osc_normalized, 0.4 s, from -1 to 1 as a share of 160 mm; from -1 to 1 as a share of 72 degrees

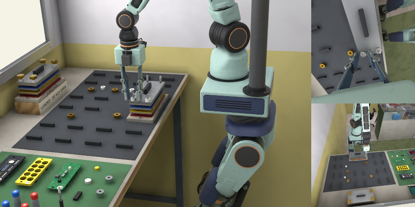R 361 90 97, 0 0 -100, -100 -2 0, 34. Base. Camera -194 1584 776, 27 -87 -41, -96 -28 -5

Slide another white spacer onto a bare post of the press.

[0.026, -0.030, 0.330, 0.000, 0.000, 0.000, 0.50, 0.000, 0.000, 0.000]
